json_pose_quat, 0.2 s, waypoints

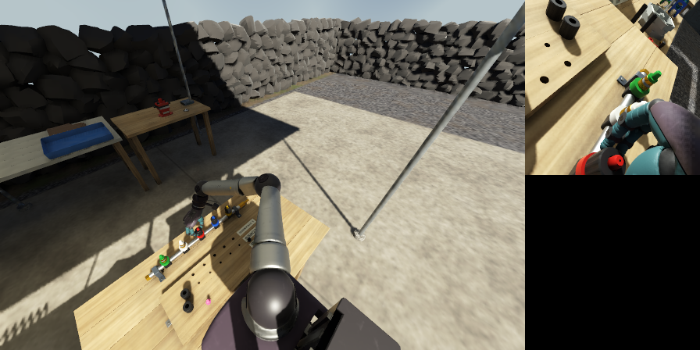R 566 -21 67, -2 -2 -100, -15 99 -2, 25, tips 9 26 124, 24 65 125, 5 66 125, -10 42 56, -22 42 51. Base. Camera 1 92 889, 51 -53 -68, -72 -69 0
{"arm": {"position": [0.566, -0.021, 0.067], "rotation": [0.009, 0.077, -0.997, 0.011], "gripper": 0.025, "thumb": [0.009, 0.026, 0.124], "index": [0.024, 0.065, 0.125], "middle": [0.005, 0.066, 0.125], "ring": [-0.010, 0.042, 0.056], "little": [-0.022, 0.042, 0.051]}, "base": [0.000, 0.000, 0.000]}

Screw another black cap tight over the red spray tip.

{"arm": {"position": [0.567, -0.021, 0.067], "rotation": [0.007, 0.011, -1.000, 0.007], "gripper": 0.009, "thumb": [0.022, 0.056, 0.113], "index": [0.022, 0.051, 0.121], "middle": [0.005, 0.052, 0.119], "little": [-0.021, 0.041, 0.052]}}
